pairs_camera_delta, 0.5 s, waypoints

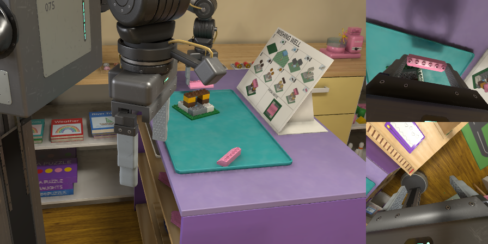R -50 40 556, -5 89 45, -26 42 -87, 110. L 69 -162 1636, -5 89 45, 96 -8 26, 94. Base. Camera 1437, 5 -89 -45

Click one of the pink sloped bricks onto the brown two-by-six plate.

R: position x=+0 y=+0 z=+0 | L: position x=-7 y=-2 z=-111 rotation rx=+0.3 ry=-12.3 rz=-5.6 grip=-10 | base forward=+0 left=+0 turn_left=+0.0
